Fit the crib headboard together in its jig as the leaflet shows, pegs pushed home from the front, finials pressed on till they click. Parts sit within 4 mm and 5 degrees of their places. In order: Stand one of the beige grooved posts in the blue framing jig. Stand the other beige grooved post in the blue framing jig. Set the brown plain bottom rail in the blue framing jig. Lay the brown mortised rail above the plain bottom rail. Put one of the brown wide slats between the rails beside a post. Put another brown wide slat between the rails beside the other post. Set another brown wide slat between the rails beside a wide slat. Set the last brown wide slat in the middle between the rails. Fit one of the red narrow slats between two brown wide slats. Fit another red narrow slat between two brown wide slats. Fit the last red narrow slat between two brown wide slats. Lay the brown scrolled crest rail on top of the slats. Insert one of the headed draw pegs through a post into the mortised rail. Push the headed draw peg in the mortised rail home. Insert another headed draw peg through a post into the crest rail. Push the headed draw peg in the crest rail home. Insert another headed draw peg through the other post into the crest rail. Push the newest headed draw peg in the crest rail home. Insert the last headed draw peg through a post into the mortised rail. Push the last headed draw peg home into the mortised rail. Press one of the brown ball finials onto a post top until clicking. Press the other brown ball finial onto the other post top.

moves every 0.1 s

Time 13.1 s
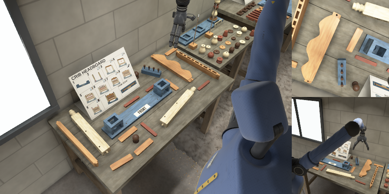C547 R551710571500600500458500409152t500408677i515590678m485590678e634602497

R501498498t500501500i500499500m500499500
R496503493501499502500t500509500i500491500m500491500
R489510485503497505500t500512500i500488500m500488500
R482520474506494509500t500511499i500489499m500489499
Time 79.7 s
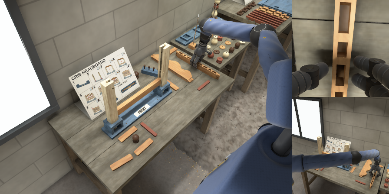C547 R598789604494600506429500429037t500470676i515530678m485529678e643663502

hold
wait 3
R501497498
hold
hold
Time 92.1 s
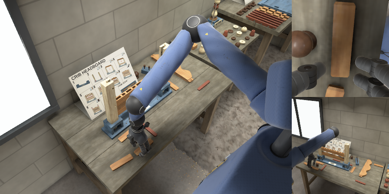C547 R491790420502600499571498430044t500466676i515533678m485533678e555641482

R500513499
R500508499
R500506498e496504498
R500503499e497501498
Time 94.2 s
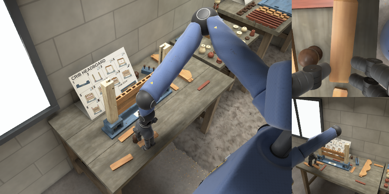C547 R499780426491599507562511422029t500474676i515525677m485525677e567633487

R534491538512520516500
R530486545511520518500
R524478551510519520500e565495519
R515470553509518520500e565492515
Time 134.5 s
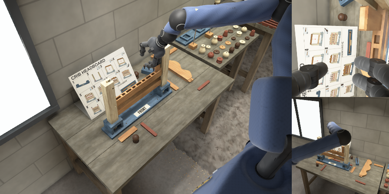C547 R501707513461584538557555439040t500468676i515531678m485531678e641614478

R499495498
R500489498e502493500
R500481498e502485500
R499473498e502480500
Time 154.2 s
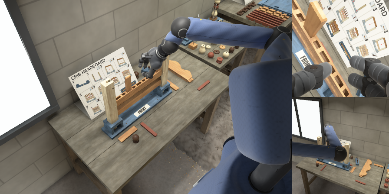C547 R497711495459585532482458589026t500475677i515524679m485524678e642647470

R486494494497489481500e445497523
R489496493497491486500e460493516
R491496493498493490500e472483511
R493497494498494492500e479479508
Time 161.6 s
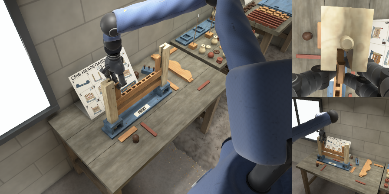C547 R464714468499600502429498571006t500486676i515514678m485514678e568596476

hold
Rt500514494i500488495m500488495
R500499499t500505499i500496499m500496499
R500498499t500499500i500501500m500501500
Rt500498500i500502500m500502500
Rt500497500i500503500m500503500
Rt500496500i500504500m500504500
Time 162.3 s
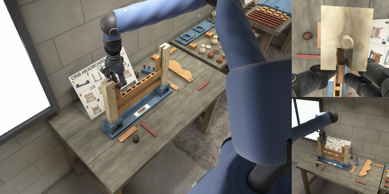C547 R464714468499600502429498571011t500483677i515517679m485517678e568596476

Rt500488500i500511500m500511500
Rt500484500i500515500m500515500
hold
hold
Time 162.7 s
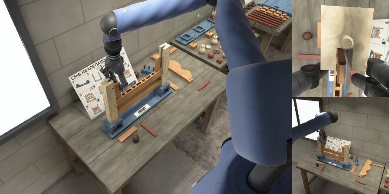C547 R464714468499600502429498571040t500468677i515530679m485530679e568596476

hold
hold
hold
hold
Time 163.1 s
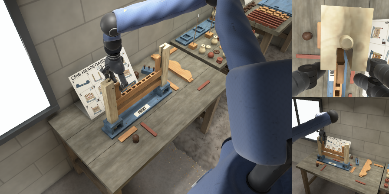C547 R464714468499600502429498571045t500466677i515533679m485533679e568596476

R501496498
R501488498
R501480499e503491497
R502480502
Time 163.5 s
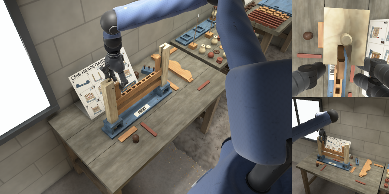C547 R464710468499600502429498571045t500466677i515533679m485533679e569594475

R504485505
R506496509
R507503511
R505505507
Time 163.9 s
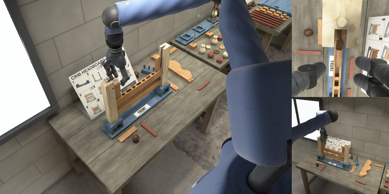C547 R466708472499600501429498571045t500466677i515533679m485533679e572593475

hold
hold
hold
hold
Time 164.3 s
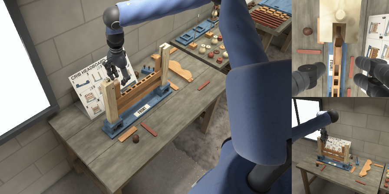C547 R466708473499600502429498571045t500466677i515533679m485533679e572593475

hold
B501497500
B503491500
B506485500
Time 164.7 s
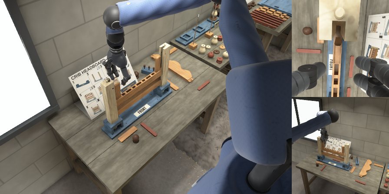C547 R467708474499600502429498571045t500466677i515533679m485533679e573593477

B508479500
B509473500
B511467500
B513462500
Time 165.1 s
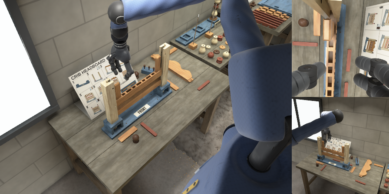C547 R471709485499600502429498571045t500466677i515533679m485533679e577594487

B515458500
B516455500
B517452500
R500498498 B518450500
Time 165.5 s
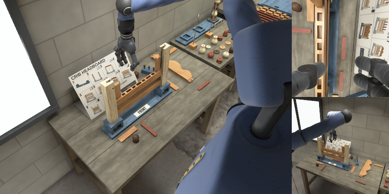C547 R477708504499600502429498571045t500466677i515533679m485533679e583593506

B518449500
B518449500
B518450500
B517452500
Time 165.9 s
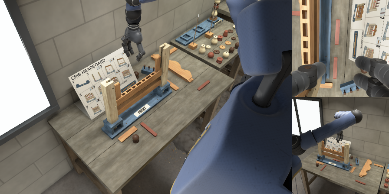C547 R485708525499600502429498571045t500466677i515533679m485533679e591593527

B516454500
B515457500
B514461500
B512466500
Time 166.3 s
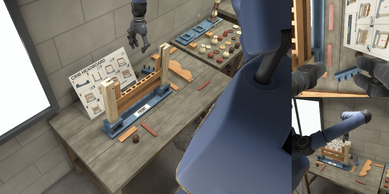C547 R491708543499600501429498571045t500466677i515533679m485533679e597593545

B510471500
B508477500
B506483500
B504490500
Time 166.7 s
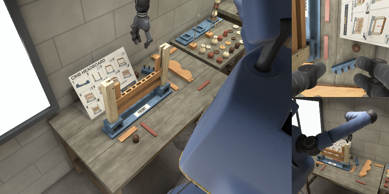C547 R495708553499600501429498571045t500466677i515533679m485533679e601593555

hold
hold
R501499499
R506505508
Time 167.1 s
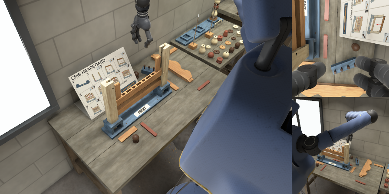C547 R495708553499600502429498571045t500466677i515533679m485533679e601593556

R512513518
R518522528
R521527535e516518506
R524530539e517519506
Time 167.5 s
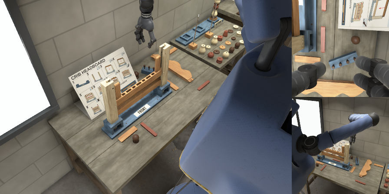C547 R500715563499600501429498571045t500466677i515533679m485533679e607599558

R526532541e516520506
R527533542e516522506
R527533543e513521505
R527534543e511522505
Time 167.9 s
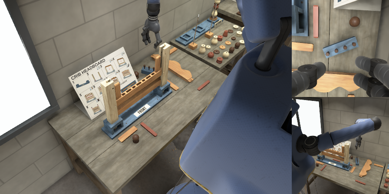C547 R512731583499600501429499571045t500466677i515533679m485533679e613607560

R527534543e509520504
R526533542
R526533542
R526533542
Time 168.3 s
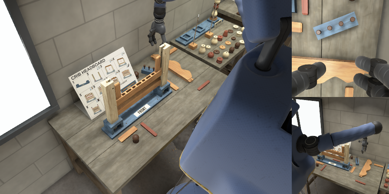C547 R523746602499600501429499571045t500466677i515533679m485533679e616615562

R525534542e497520503
R525534542e492520503
R525534543e490522503
R525534542501499500500
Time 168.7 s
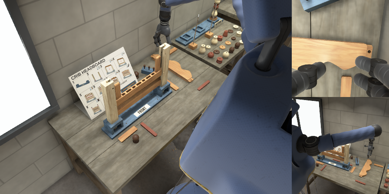C547 R533762620499600500429499571045t500466677i515533679m485533679e614623563

R525533542
R523531539e487538503
R520527535e491544503
R517521526e492541501
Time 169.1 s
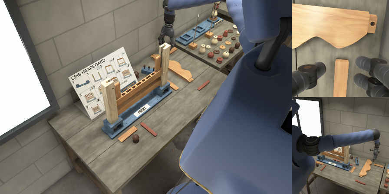C547 R542775637499600500428499570045t500466677i515533679m485533679e610636564

R512514517e492532500
R505504508e492517499
hold
hold
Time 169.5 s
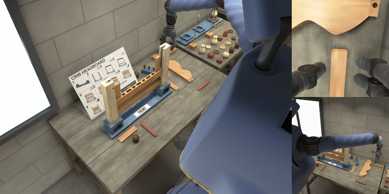C547 R545780643499600501428499570045t500466677i515533679m485533679e609643564

hold
hold
hold
R501498499
hold
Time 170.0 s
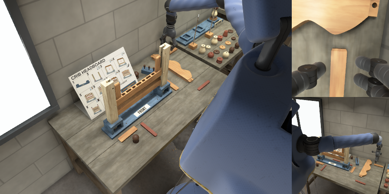C547 R545780643499600501429498570045t500466677i515533679m485533679e610643564

hold
hold
R501507499
R501517498
R502524497
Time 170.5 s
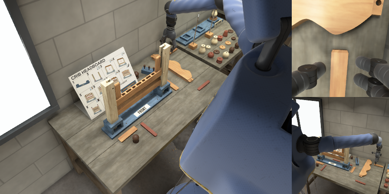C547 R546785643499600501429499570045t500466677i515533679m485533679e608646564

R501523498
R501518498
R500512498
R501507498
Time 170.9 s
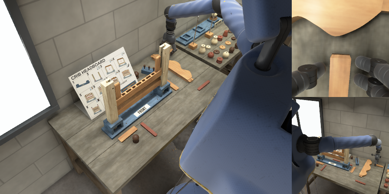C547 R546793642499600501429499570045t500466677i515533679m485533679e606651564

R501505498
hold
hold
hold
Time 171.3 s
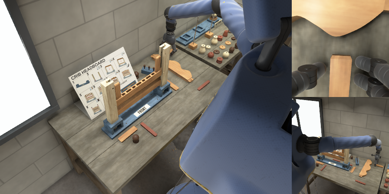C547 R546793642499600501429499570044t500466676i515533679m485533679e605652563

Rt500508500i500494499m500494499
Rt500510500
Rt500505500i500494500m500494500
Rt500505500i500495500m500495500
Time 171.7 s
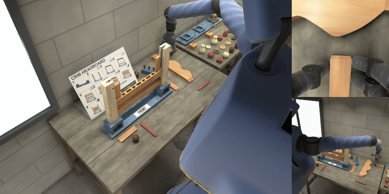C547 R546793642499600501429499570033t500471677i515527678m485527678e605652563

Rt500504500i500495500m500496500
Rt500504499i500498499m500499499
Rt500509497i500495498m500495498
Rt500515495i500491497m500491497
R500494499t500515495m500490497
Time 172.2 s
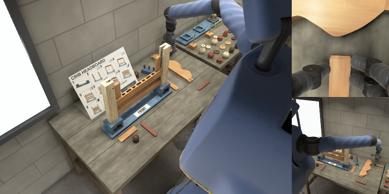C547 R546793642499600501429499570030t500473676i515525678m485525678e605652563

R500482499i500490497m500490497
R501468495501501502500e514482502
R501458489502503504500
R502459480504507507500e548475500
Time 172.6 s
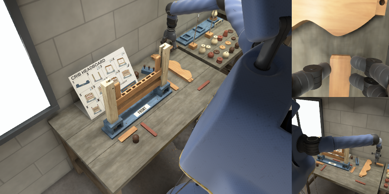C547 R546783641497600502430496571029t500474676i515525678m485525677e614644564

R502467472505511510500e561483496
R502474466505513512500
R501475462505514514500
R501474460506515515500
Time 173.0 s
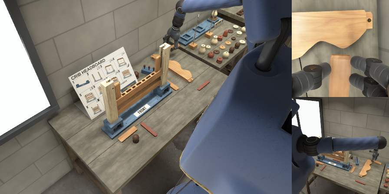C547 R547771628482598512445480581029t500474676i515525678m485525677e643639561

R502473457507516516500
R501471453508517518500
R501470450508518519500
R501470449508519519500
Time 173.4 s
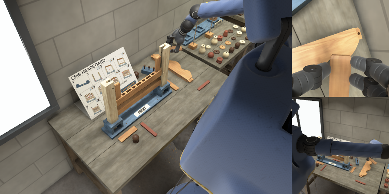C547 R547759610465589530474460588029t500474676i515525678m485525677e673641550

R501472453507518518500
R501478462505514514500
R500485474504509510500
R499492487502504506500
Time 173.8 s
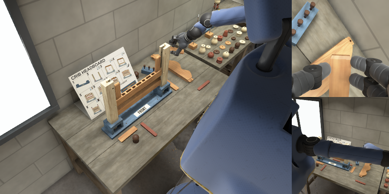C547 R547750595456578545501450587029t500474676i515525678m485525677e688643542

R500498495
hold
R501499499500500500500
hold
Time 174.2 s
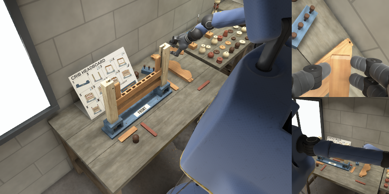C547 R547750594454576546503450587029t500474676i515525678m485525677e689643541

B495504500
B487511500
B477519500
R500494495 B468527500
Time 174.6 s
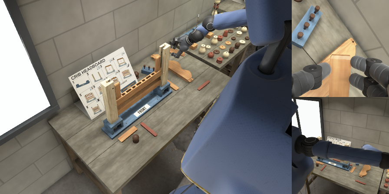C547 R549750589455577545503451587029t500474676i515525678m485525677e691643535

B460534500
B454538500
B450541500
B449543500
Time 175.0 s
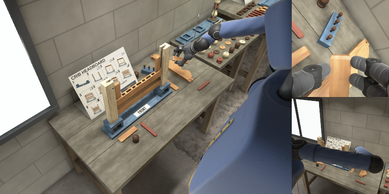C547 R553749568454576546503450587029t500474676i515525678m485525677e696643511

B450543500
B452541500
B456537499
B463531499
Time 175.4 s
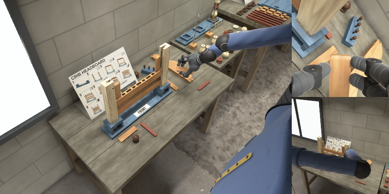C547 R558749539455576546503450587029t500474676i515525678m485525677e700643486

B471524500
B481516500
B491508500
hold
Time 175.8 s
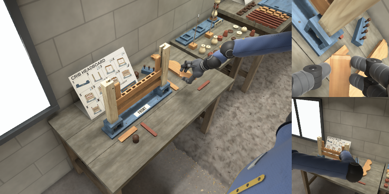C547 R561749527455576546504450587029t500474676i515525678m485525677e702643475

hold
hold
hold
hold
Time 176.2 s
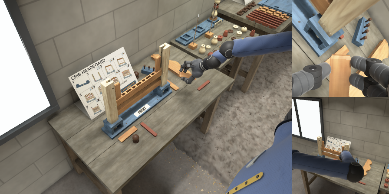C547 R560750528455576546503450587029t500474676i515525678m485525677e702643475

hold
hold
hold
hold
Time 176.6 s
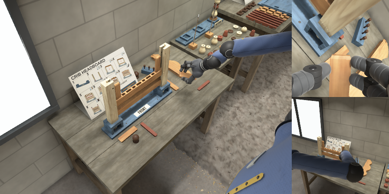C547 R560749528455576546503450587029t500474676i515525678m485525677e702643475

hold
R495489493501503505500
R488480487502506511500
R481471480503509517500
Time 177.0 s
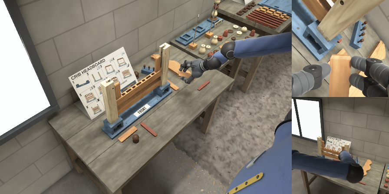C547 R558746526451573548511450586029t500474676i515525678m485525677e704643473

R474465476503511522500
R468461474504512525500
R464461476504512527500
R462464480503510527500
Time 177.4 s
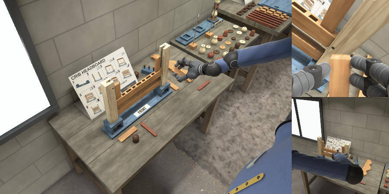C547 R545731516440552560540455580029t500474676i515525678m485525677e704644473

R461467484502507526500
R460469486502505525500
R457470488502505526500e454513525
R455471490502505526500e443518528
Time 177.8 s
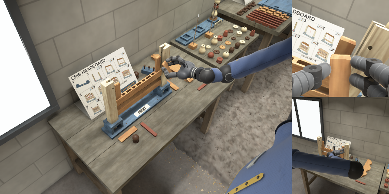C547 R528717511431529566561474575029t500474676i515525678m485525677e690648481

R453471492502504526500e434522529
R455474492502504525500
R463481493502504520500
R474492494501503515500
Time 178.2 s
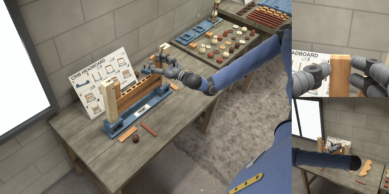C547 R511707508429506570570495571029t500474676i515525678m485525677e665657491

R486504496501502509500
R495511497
R499508498
hold
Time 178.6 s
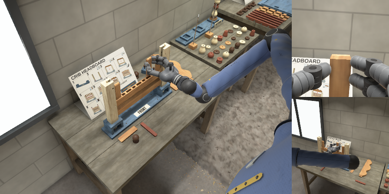C547 R507710507430501571571500570029t500474676i515525678m485525677e656663492

R500499498
R500499498
hold
hold
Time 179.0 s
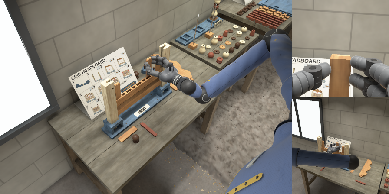C547 R507710507430501571571500570029t500474676i515525678m485525677e656664492

R500502498
R500507497500501501500
R500511497e497513498
R499511498e500514497
